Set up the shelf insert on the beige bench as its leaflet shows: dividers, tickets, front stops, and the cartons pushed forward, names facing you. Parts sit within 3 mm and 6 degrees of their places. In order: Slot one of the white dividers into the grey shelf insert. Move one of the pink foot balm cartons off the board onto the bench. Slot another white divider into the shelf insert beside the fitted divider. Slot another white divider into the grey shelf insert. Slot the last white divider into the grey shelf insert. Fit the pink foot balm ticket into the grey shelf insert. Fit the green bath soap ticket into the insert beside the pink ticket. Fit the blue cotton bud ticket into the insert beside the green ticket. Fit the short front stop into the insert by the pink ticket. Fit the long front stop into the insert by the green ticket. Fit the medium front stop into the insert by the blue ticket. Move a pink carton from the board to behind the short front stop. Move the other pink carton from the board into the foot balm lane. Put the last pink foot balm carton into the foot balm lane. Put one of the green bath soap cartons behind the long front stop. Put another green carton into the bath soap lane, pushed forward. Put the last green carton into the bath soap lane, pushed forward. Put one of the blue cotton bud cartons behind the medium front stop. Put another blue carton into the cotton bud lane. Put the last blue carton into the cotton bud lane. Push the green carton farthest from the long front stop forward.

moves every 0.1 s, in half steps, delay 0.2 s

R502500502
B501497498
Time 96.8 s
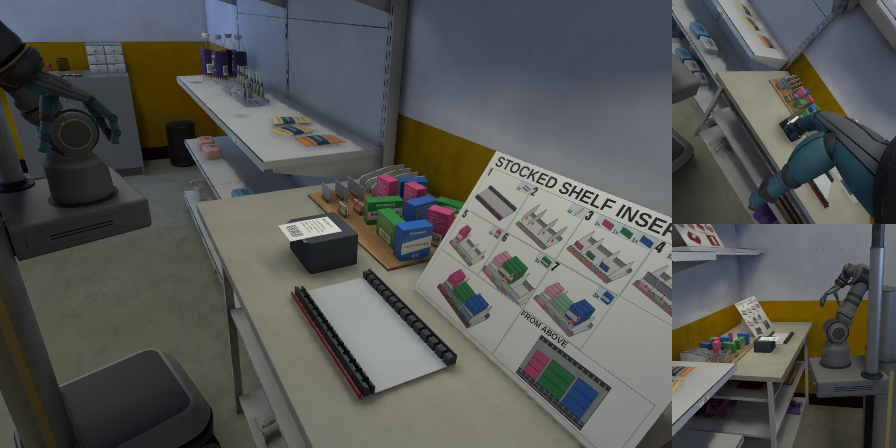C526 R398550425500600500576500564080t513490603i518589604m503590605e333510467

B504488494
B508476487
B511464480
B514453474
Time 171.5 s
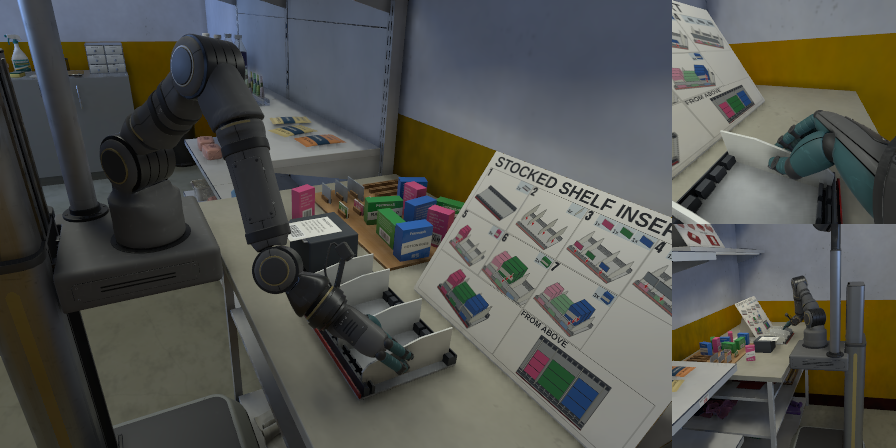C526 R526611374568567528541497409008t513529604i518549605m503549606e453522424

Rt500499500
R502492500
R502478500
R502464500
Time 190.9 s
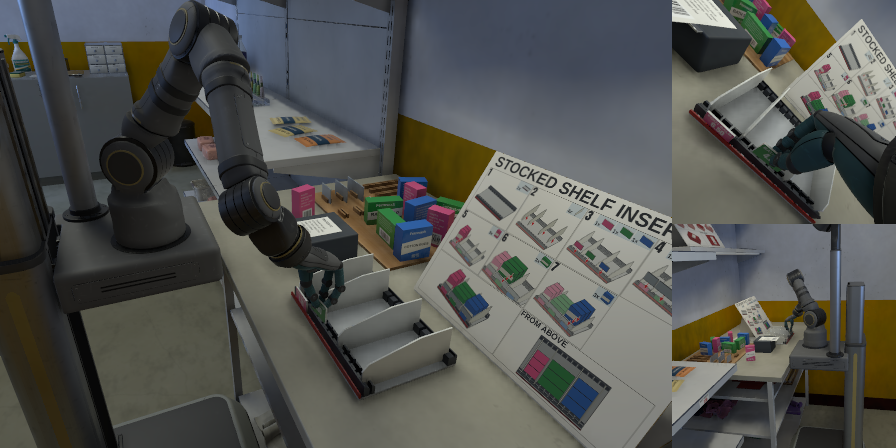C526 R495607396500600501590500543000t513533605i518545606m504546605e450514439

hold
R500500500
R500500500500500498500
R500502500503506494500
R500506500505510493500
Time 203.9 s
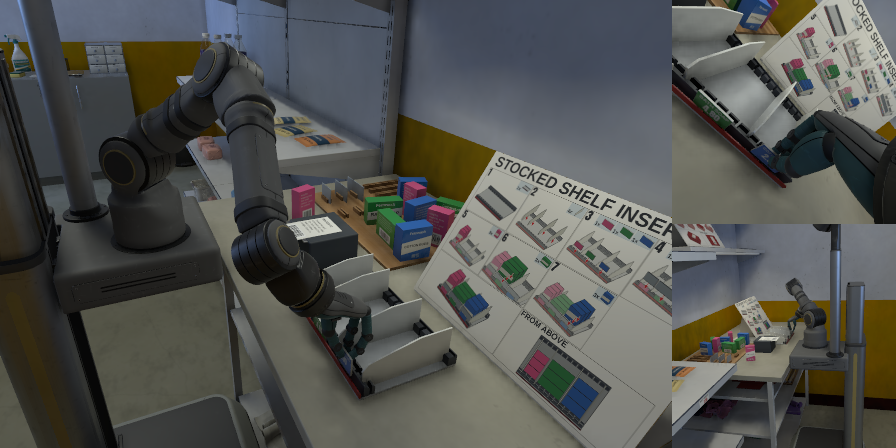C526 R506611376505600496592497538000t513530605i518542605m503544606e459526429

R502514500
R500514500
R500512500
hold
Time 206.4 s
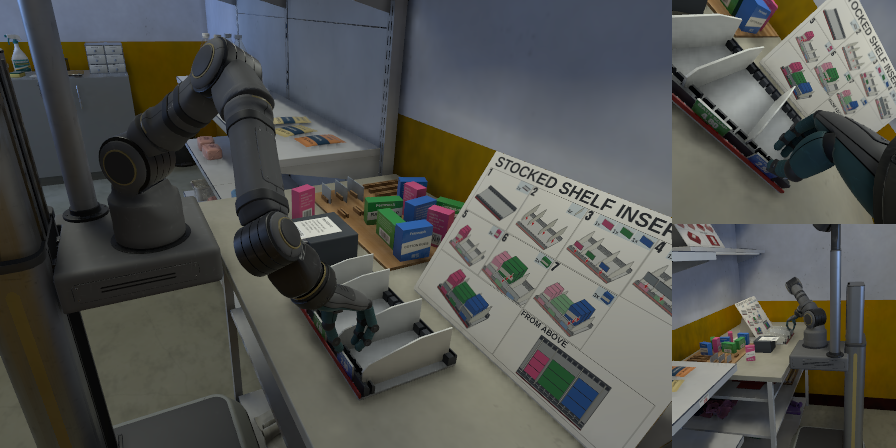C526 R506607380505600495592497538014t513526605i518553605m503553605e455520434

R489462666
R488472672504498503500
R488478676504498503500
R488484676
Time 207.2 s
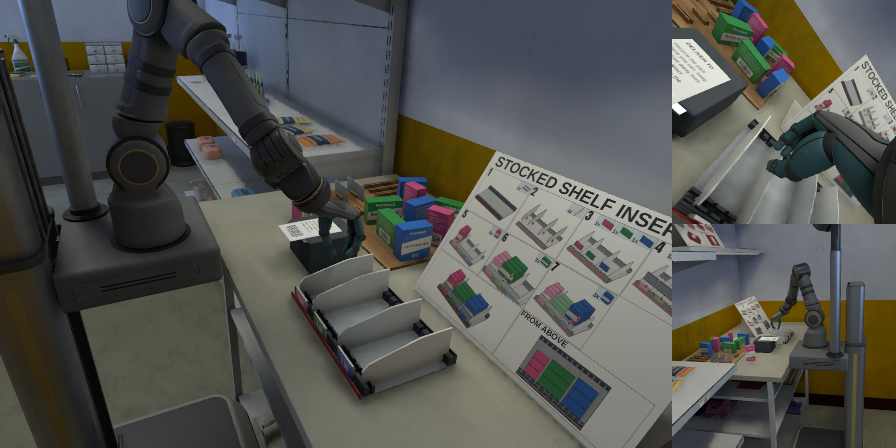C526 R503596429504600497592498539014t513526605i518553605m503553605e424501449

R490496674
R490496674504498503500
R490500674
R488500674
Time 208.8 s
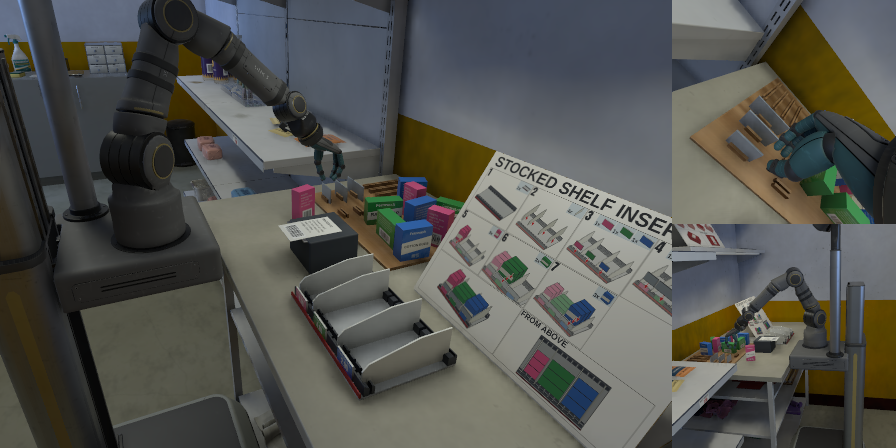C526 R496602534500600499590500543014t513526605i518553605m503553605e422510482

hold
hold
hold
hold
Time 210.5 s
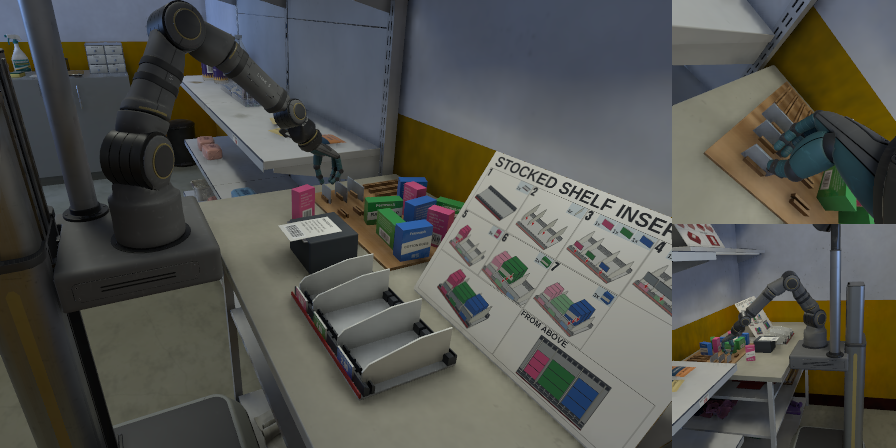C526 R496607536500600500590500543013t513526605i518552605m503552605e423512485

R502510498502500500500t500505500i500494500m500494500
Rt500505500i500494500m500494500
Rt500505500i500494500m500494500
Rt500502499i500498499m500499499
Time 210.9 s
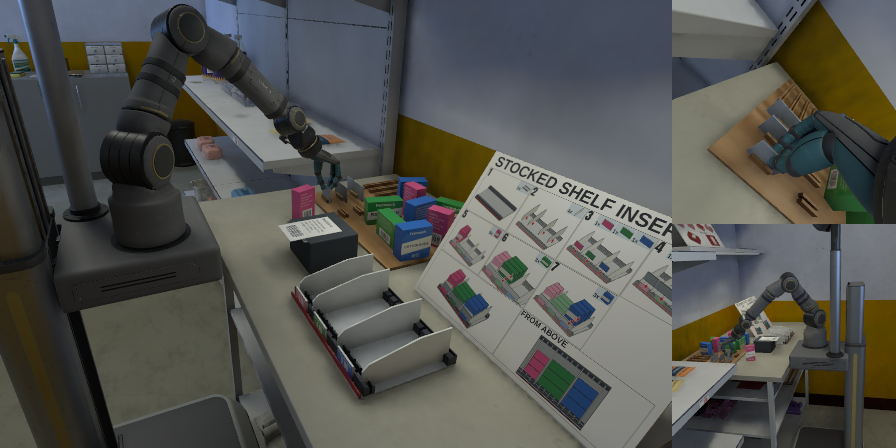C526 R496610536500600500590500543001t513532605i518546606m503546606e424513486

Rt500506497i500497498m500499498
hold
Rt501508498i500496499m500497499
hold
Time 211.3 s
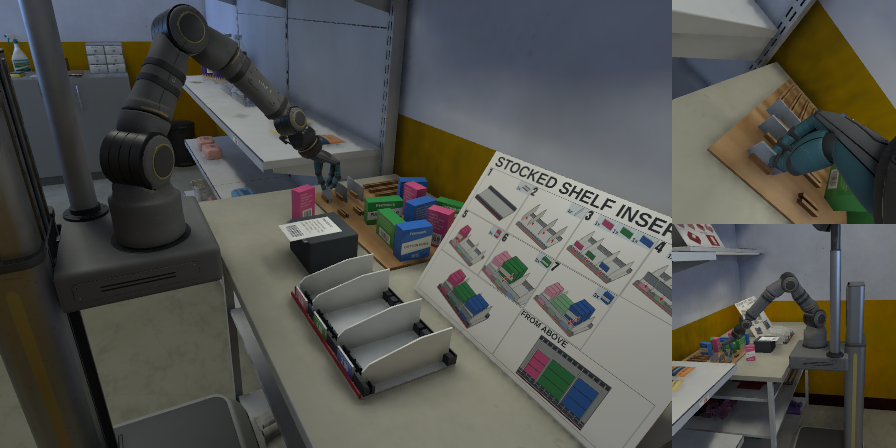C526 R496610536500600500590500543000t513533604i518545605m503545605e424513486

hold
hold
R500494500
R500488500
R500480498
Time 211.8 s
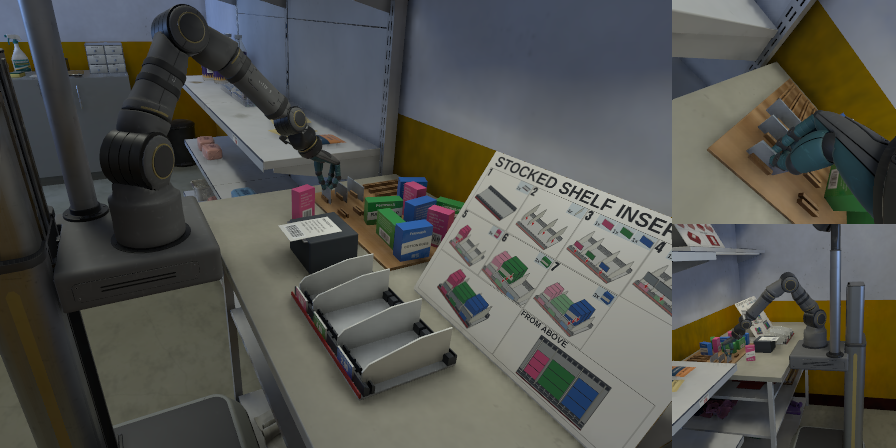C526 R496610536500600500590500543000t513533605i518545606m503545606e424513486

R500470498
R500472498
R502478498
Ri499495498
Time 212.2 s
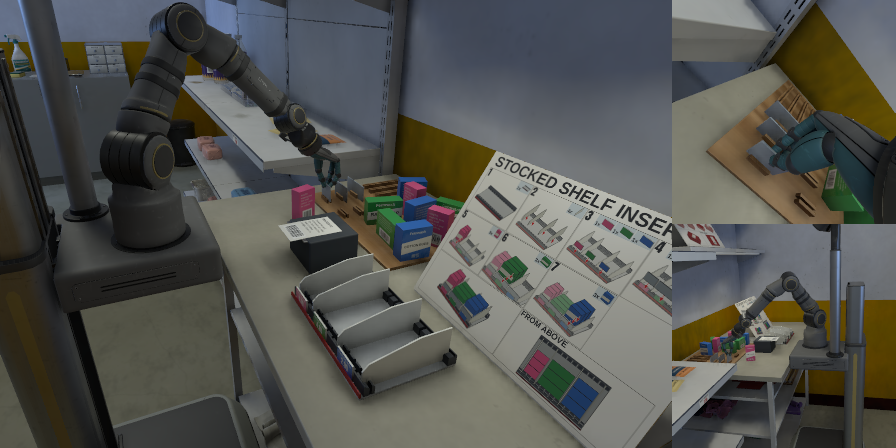C526 R496607536500600501590500543000t513533605i518545606m503545606e423512485

R502496498
hold
hold
hold
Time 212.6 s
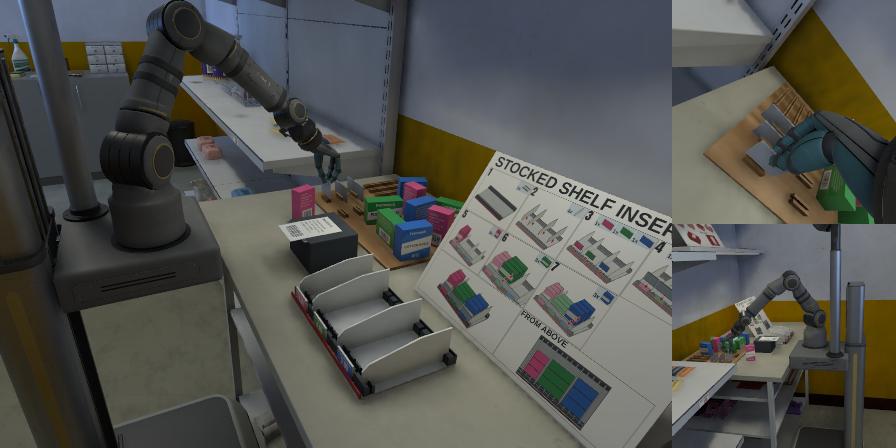C526 R496605535500600500590500543000t513533605i518545606m503545606e423511484

hold
R500500500
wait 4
R500488498e500490502
R502472498e500474502
R502452498e498456500
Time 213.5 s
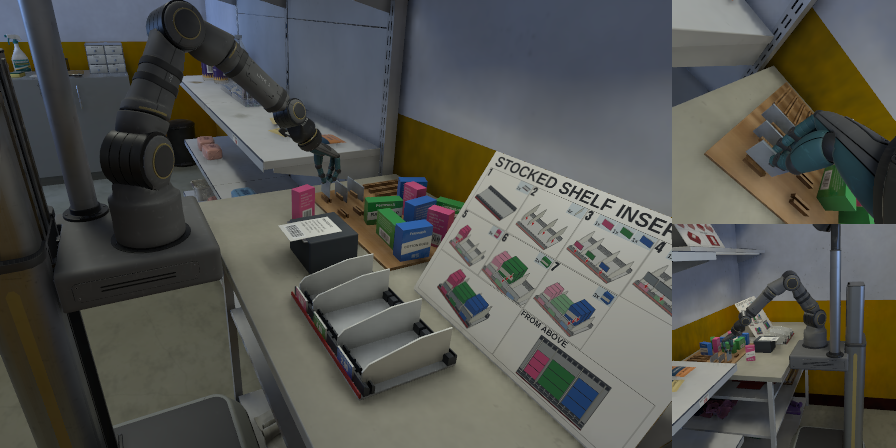C526 R496605536500600500590500543000t513533605i518545606m503545606e423511484

R502440500e498446498
R500440500e500442498
R500450500e502448502
R500470498e502466502
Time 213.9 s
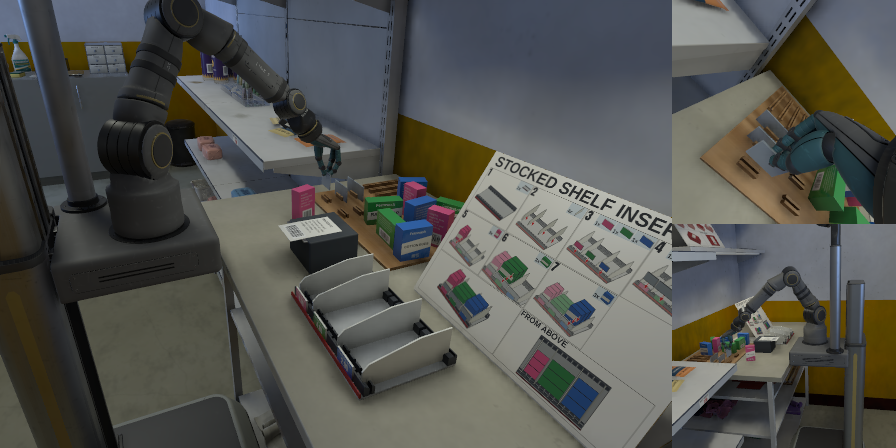C526 R496597536500600500590500543000t513533605i518545606m503545606e423504484

Re502484502
hold
hold
R500484468501500504500
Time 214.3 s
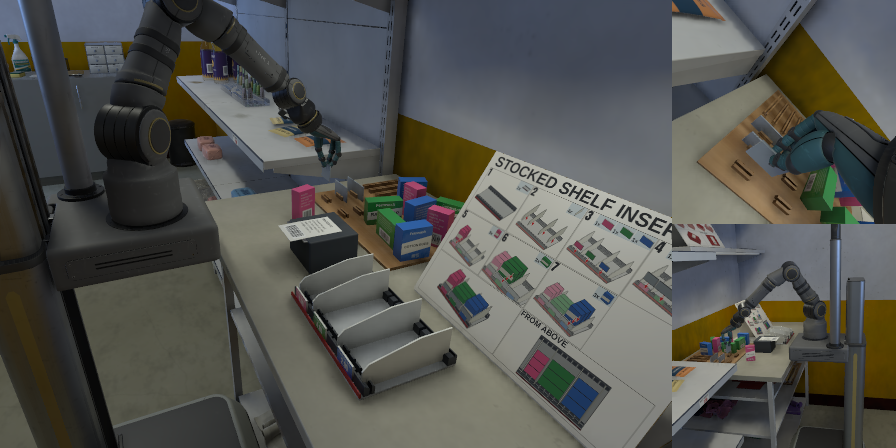C526 R496594536500600500590500543000t513533605i518545606m503545606e423500484

R501470434503500510500
R499462389506500517500
R500462357507500521500
R498468336509498523500
R496472328507498521500
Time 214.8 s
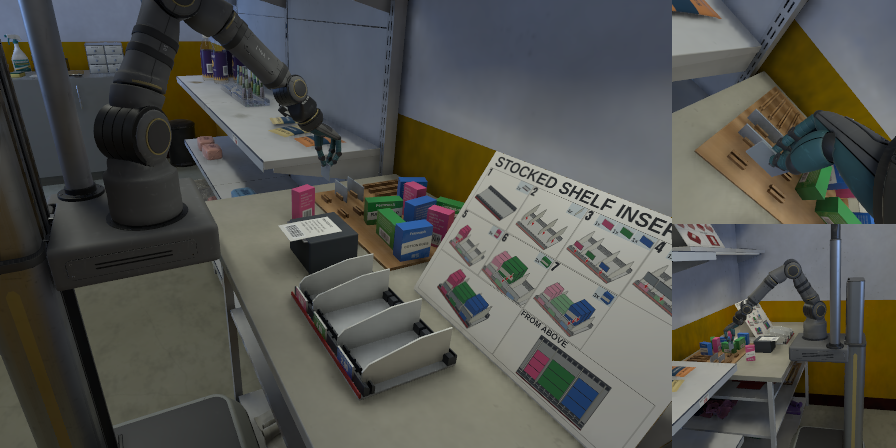C526 R496590526495600502590504542000t513533605i518545606m503545606e426494471

R496476324507498519500
R494482324506500517500
R494486322504500513500
R494490322
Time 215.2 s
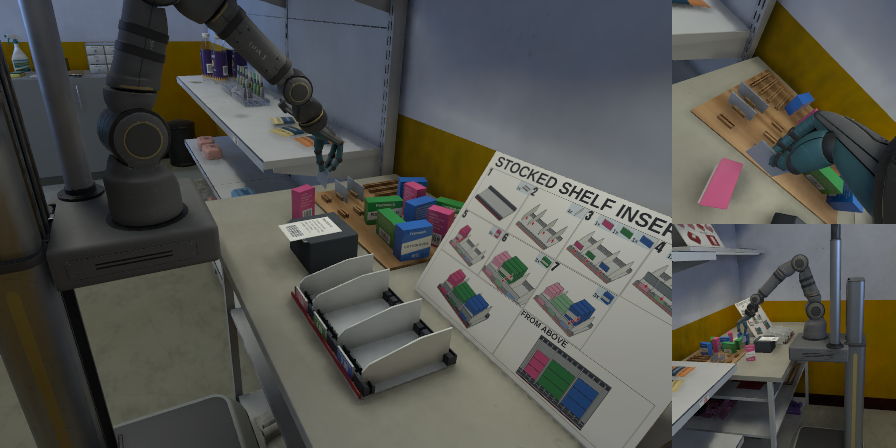C526 R495586500484599506589512543000t513533605i518545606m503545606e423489455

R494492322
R492496321500498500500
R492500321497498494500
R492506321495500489500
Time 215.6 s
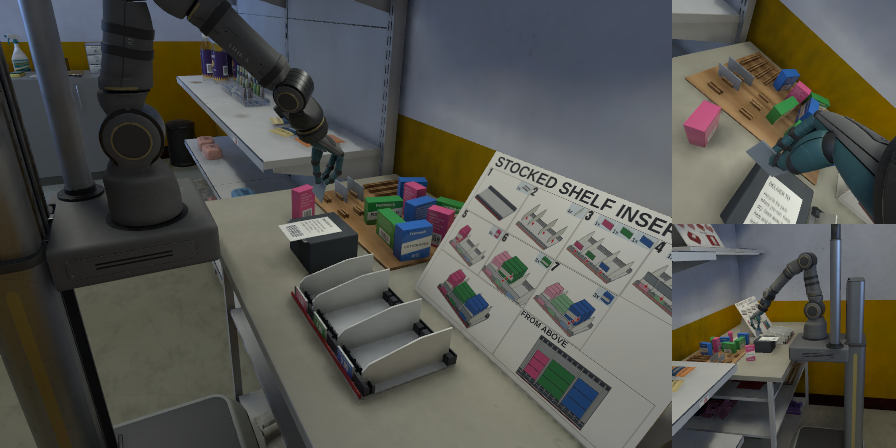C526 R494584472480598508589515543000t513533605i518545606m503545606e418488449

R492512323494500485500
R492518325492500483500
R491530329491500481500
R490542339491500479500
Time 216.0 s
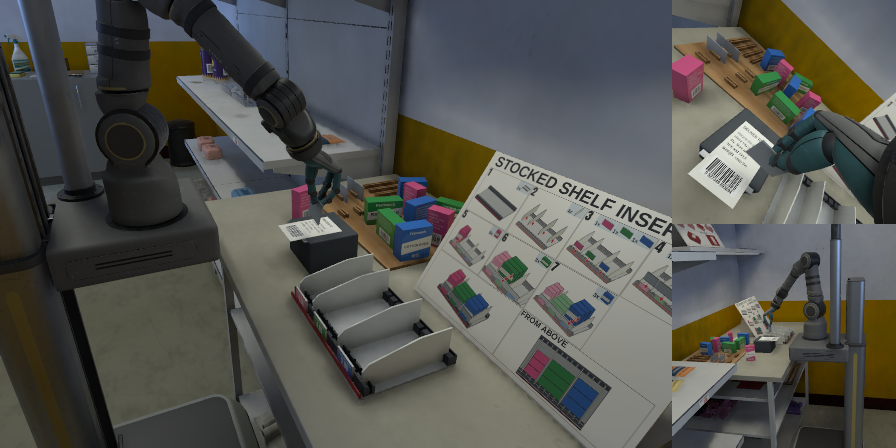C526 R492585445486599506589510544000t513533605i518545606m503545606e419488446

R490558365491500481500
R494568396492500485500
R497556435e567522481
hold
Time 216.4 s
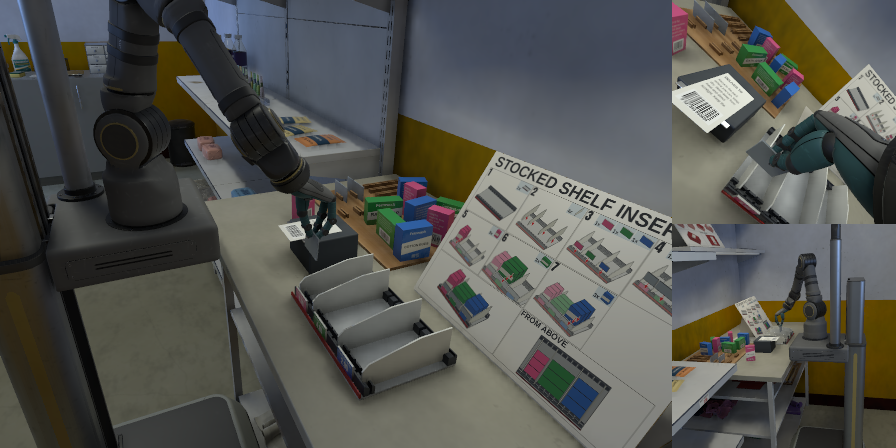C526 R491592421496600503590502543000t513533605i518545606m503545606e429491442

R500514488498500498500
hold
hold
hold
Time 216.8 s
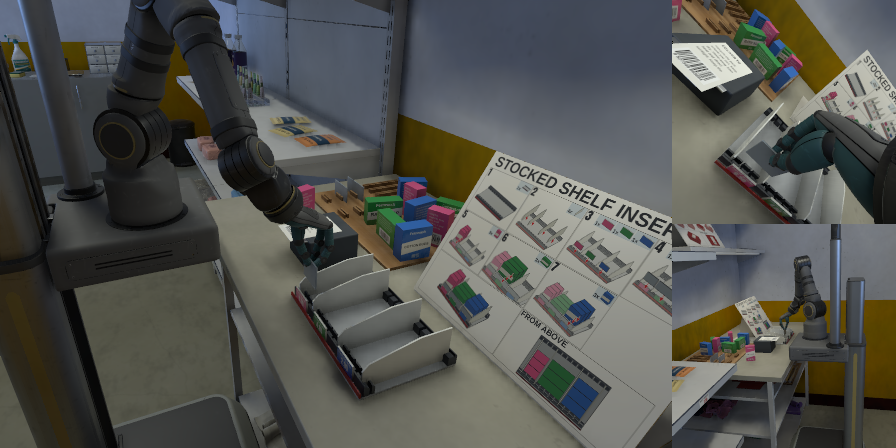C526 R491597415499600501590500543000t513533605i518545606m503545606e434493441

R502500502498500498500
R499502504493500495500
R497506508487500490500t499507498
R493510509484500486500
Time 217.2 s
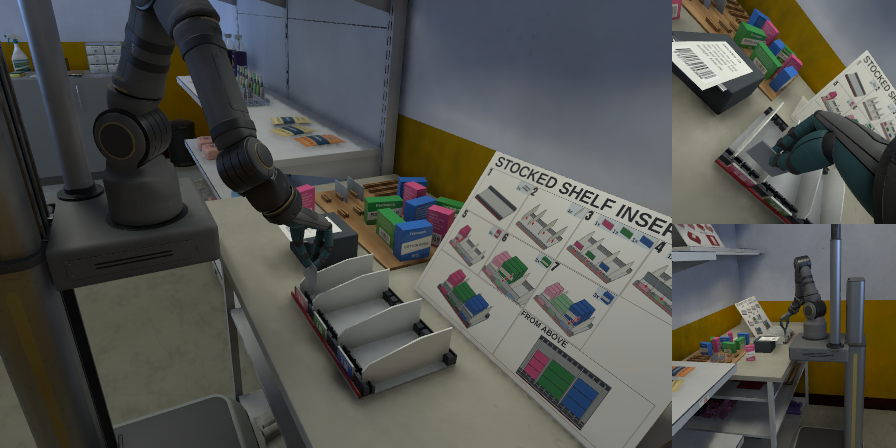C526 R491598415500600500590500543000t513533605i518545606m503545606e434493441

R493512509486500488500
R495514505
R497514504
R497512504
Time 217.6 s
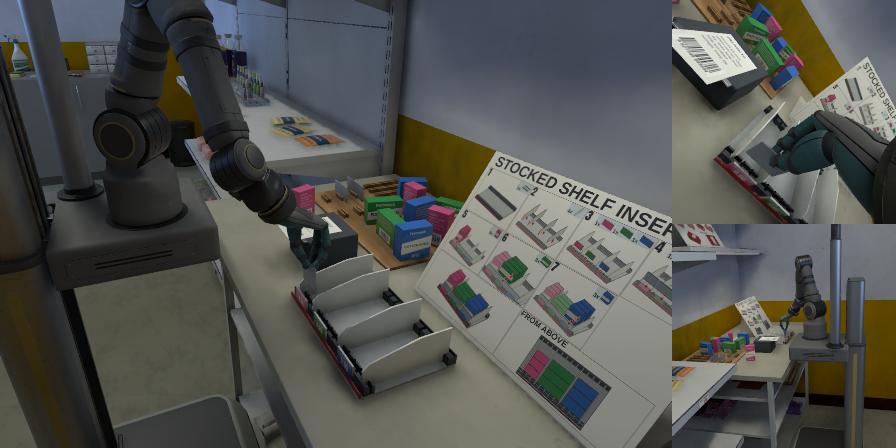C526 R490599416507599492590497543000t512533605i518544606m503545606e432492441

hold
R502506500508500503500
R505508495517500508500
R505510493519500509500
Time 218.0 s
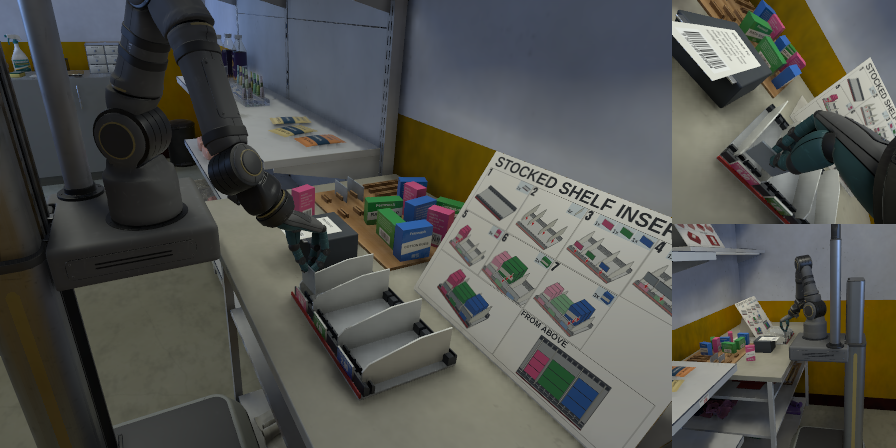C526 R490601417507599492590497543000t512533605i518544606m503545606e433492441

R505514493
R503514496508500503500
R502516498t501507498
R502516498
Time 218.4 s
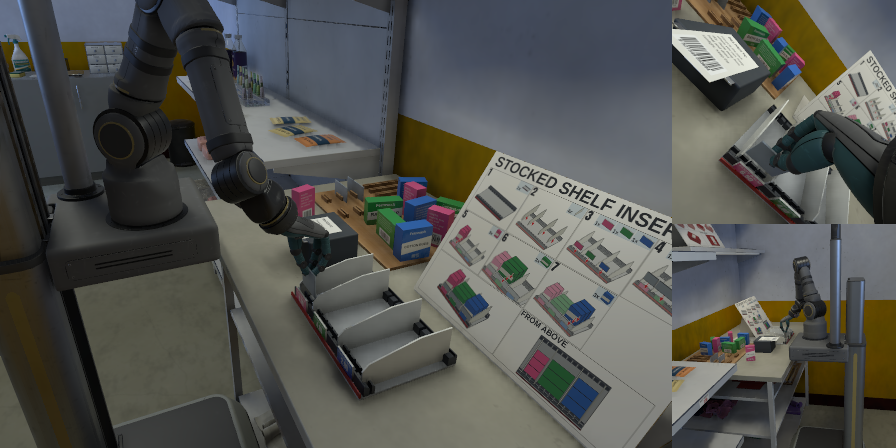C526 R490603416503600500590497543000t512533605i518544606m503545606e438494439

R502516498
R500516500
R500514500
R500516500
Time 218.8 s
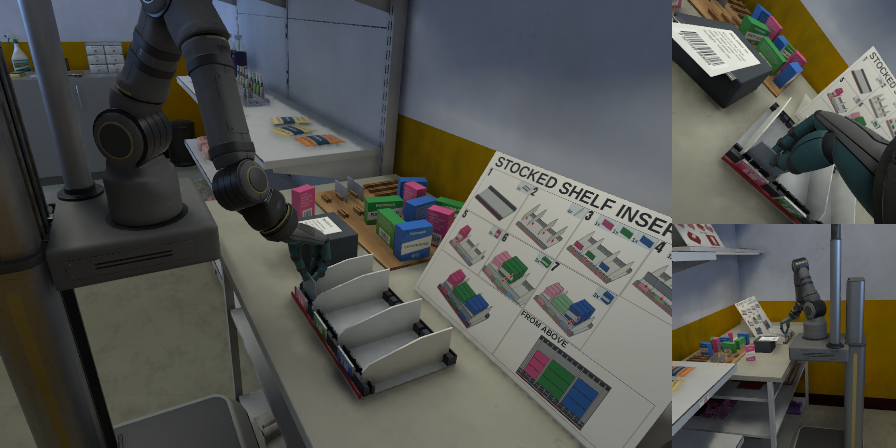C526 R490605415503600501590497543000t512533605i518544606m503545606e440496438

R500516500
R502516500
R500516500
R502516500
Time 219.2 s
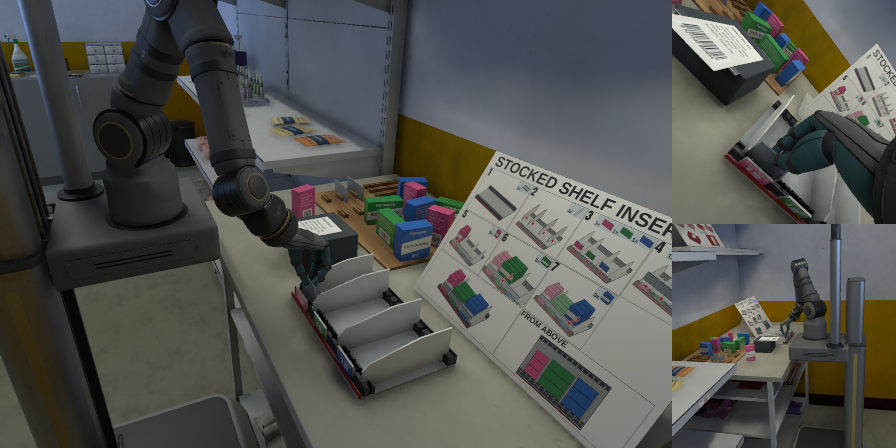C526 R490608416503600501590497543000t512533605i518544606m503545606e442497438

R502516500
R502512500
hold
hold
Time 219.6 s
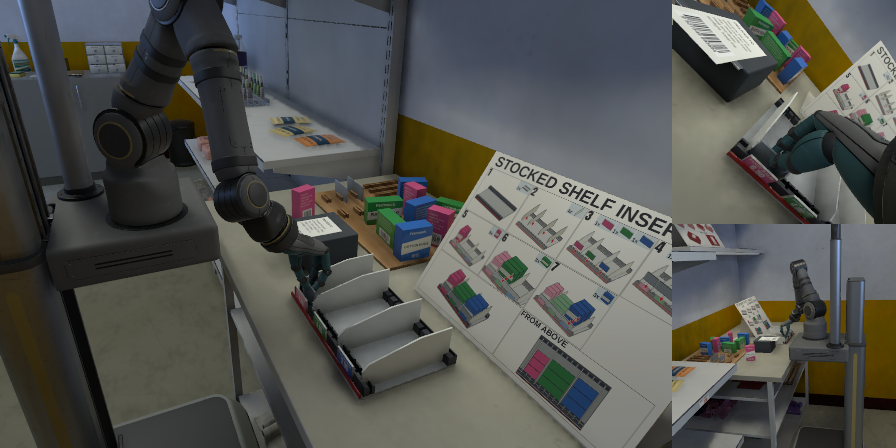C526 R490610415503600501590497543000t512533605i518544606m503545606e444498437

hold
Rt501505498i500497499m500498499
Rt500501500i500499500m500499500
R502500502t500499500i500501500m500501500
Rt500499500i500501500m500502500
Rt500498500i500502500m500503500
Rt500497500i500503500m500503500
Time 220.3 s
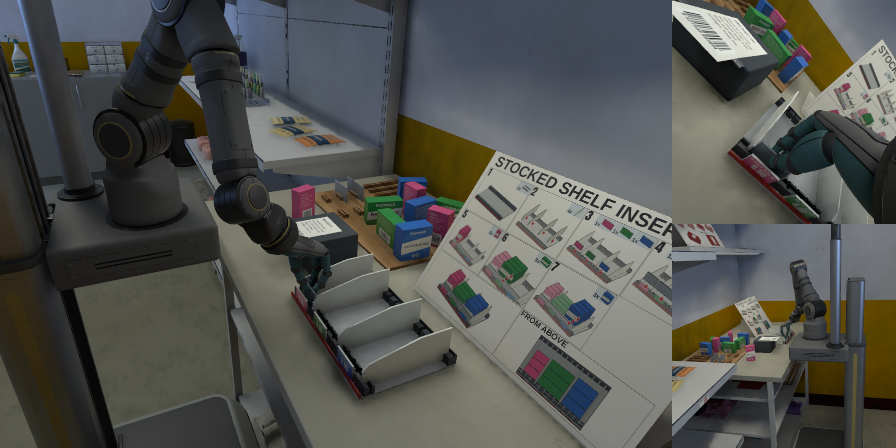C526 R491610416503600501590497543002t512531605i518546606m503546606e444499437

Rt500494500i500506500m500506500
Ri500506499
Rt500497499
hold
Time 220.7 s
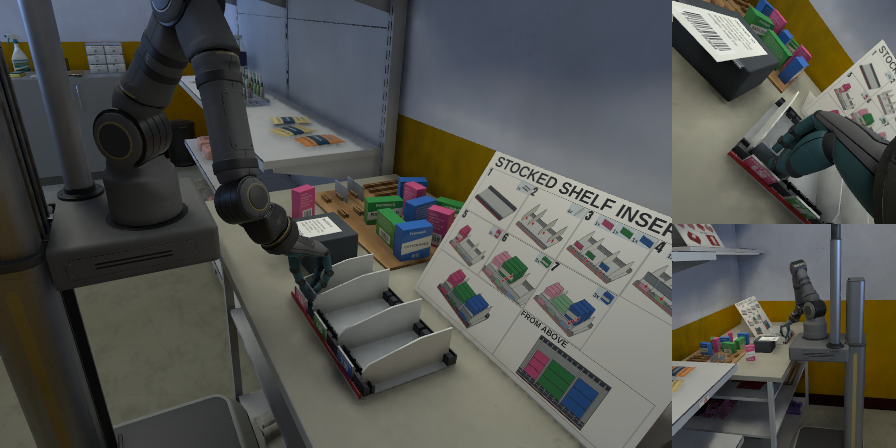C526 R491610416503600501590497543011t512527605i518550606m503551606e444499437

Ri500501500
hold
R502496500
R502486500
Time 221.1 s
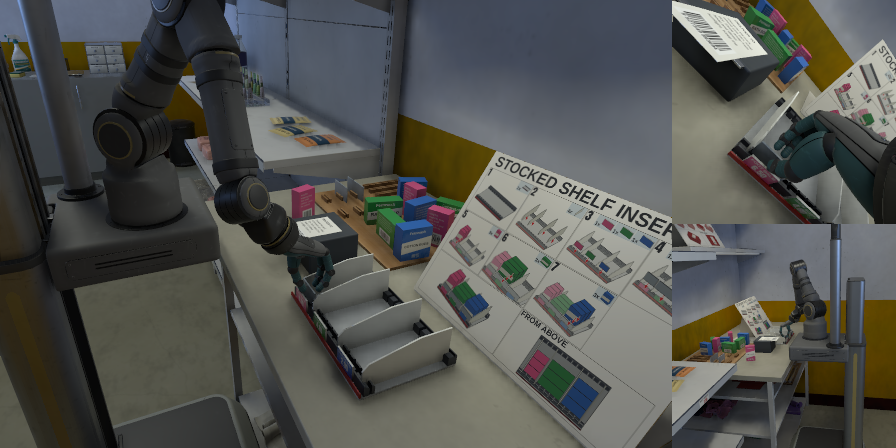C526 R491610416503600501590497543014t512526604i518553605m503553606e444499437

R503468505
R507448523501500504500
R512432548503500508500
R520432586504500513500
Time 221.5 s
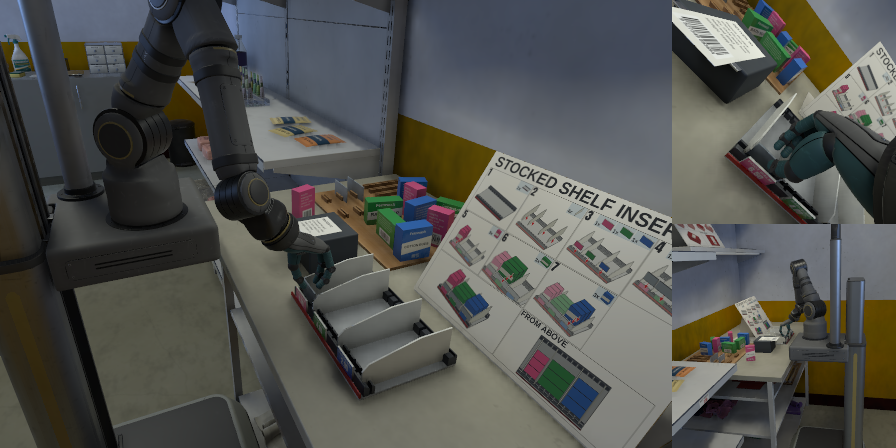C526 R491607416503600501590497543014t512526604i518553605m503553606e441497438

R528438619506500517500
R532454646507500519500
R536466661507500521500
R537476667505500521500
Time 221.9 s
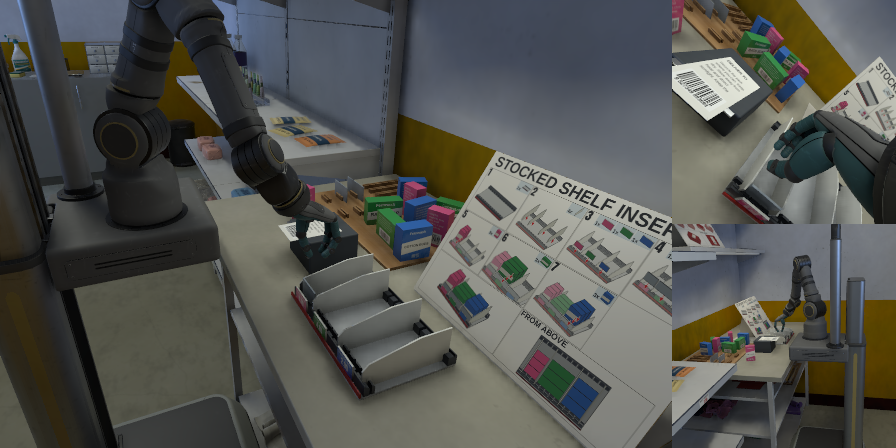C526 R494597432495600504590503543014t512526604i518553605m503553606e431491445

R537484671505500519500
R537490673506500515500
R537494673505500511500
R535498672
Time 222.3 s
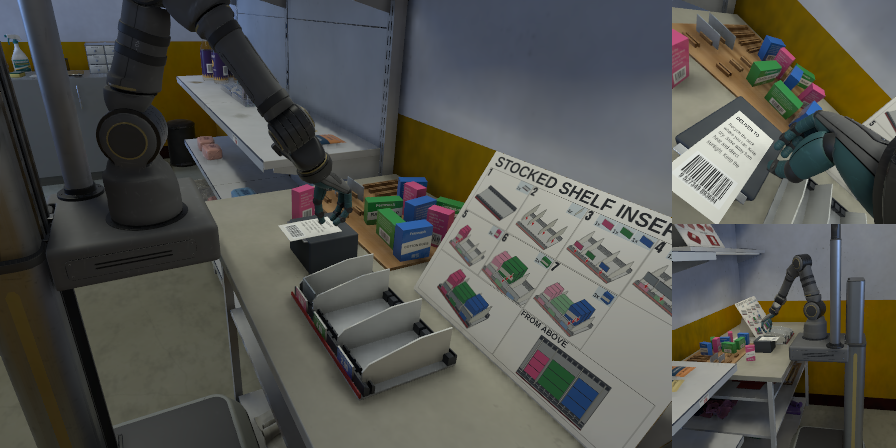C526 R499594458484599506589512544014t512526604i518553605m503553606e430491450

R535500672
R533504672
R533506672501502496500
R533508672499502494500
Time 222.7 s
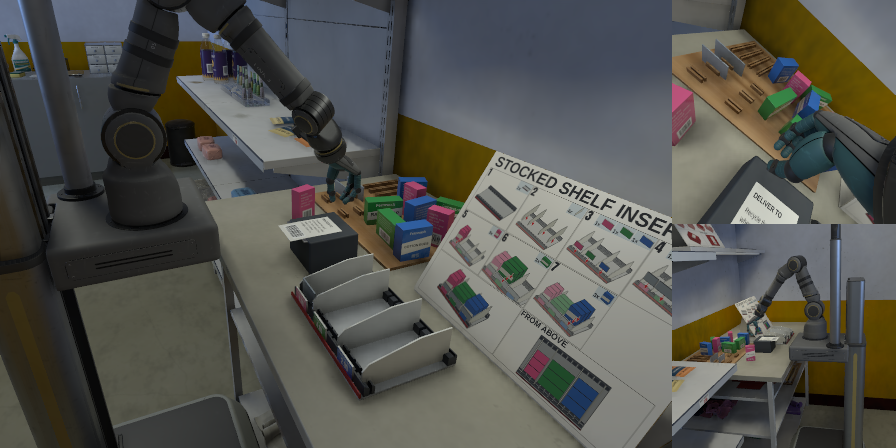C526 R505594487481598507589514544014t512526604i518553605m503553606e434493458

R532512674497502490500
R532514674496500485500
R533518672494500483500
R531520668493500479500
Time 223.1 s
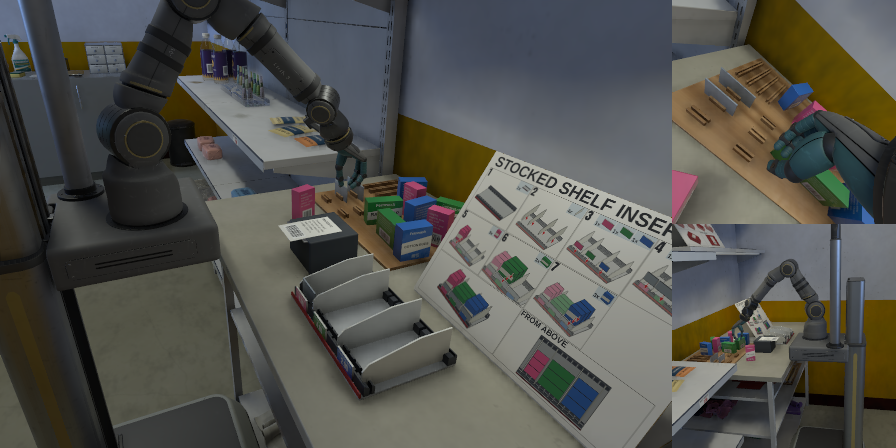C526 R510596510485599505590511543014t512526604i518553605m503553606e437498472

R530524662493500479500e476588630
R527532643493500479500
R522534618494500483500
R514526577
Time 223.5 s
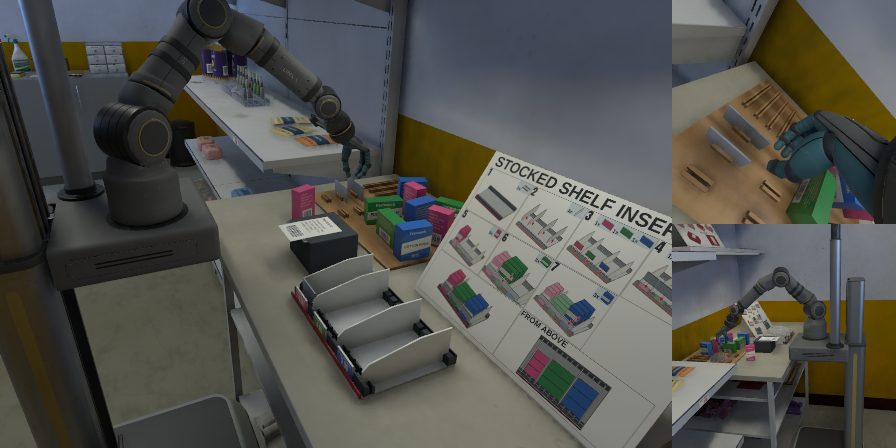C526 R515600536495600501590505543014t512526604i518553605m503553606e435511492

R509516540499500492500
hold
hold
hold
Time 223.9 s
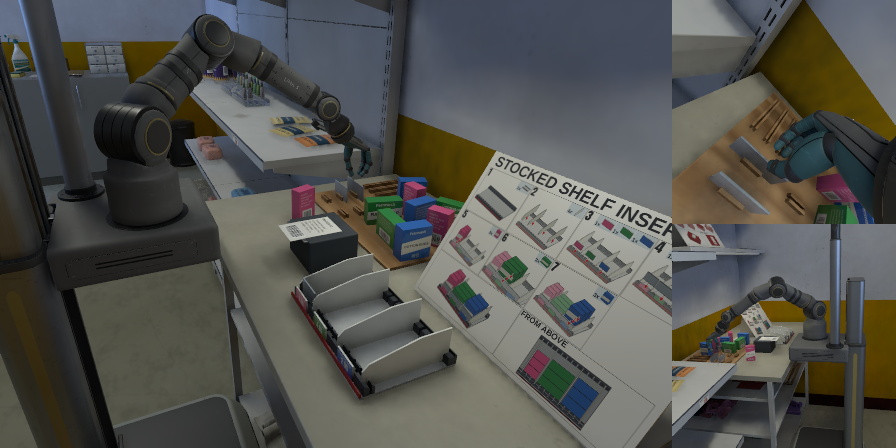C526 R517603546500600499590500543014t512526604i518553605m503553606e434519499

hold
hold
hold
R501498496
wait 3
